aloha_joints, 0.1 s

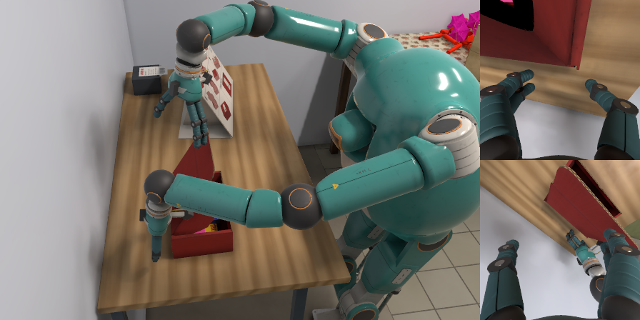R joints 114 35 -72 67 91 -93 -77, 584 -30 303, 22 0 -98, -68 72 -15, 126, tips 0 -75 146, 12 74 147, -12 74 147. L joints 82 26 -49 42 71 -76 -64, 669 108 58, 17 -23 -96, 2 97 -23, 80, tips 0 49 146, 12 -48 147, -12 -48 147. Torso joints 468. Base. Camera 560 887 915, -11 -78 -62, -99 14 0
[1.428, 0.462, -0.847, 0.735, 1.245, -1.323, -1.116, 0.63, 0.000, 0.049, 0.146, 0.012, -0.048, 0.147, -0.012, -0.048, 0.147, 1.983, 0.610, -1.258, 1.170, 1.596, -1.628, -1.348, 1.00, 0.000, -0.075, 0.146, 0.012, 0.074, 0.147, -0.012, 0.074, 0.147, 0.468, 0.000, 0.000, 0.000]

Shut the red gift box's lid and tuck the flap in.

[1.426, 0.463, -0.848, 0.738, 1.244, -1.321, -1.116, 0.64, 0.000, 0.049, 0.146, 0.012, -0.048, 0.147, -0.012, -0.048, 0.147, 1.977, 0.532, -1.265, 1.086, 1.575, -1.609, -1.383, 1.00, 0.000, -0.075, 0.145, 0.012, 0.074, 0.147, -0.012, 0.074, 0.147, 0.468, 0.000, 0.000, 0.000]
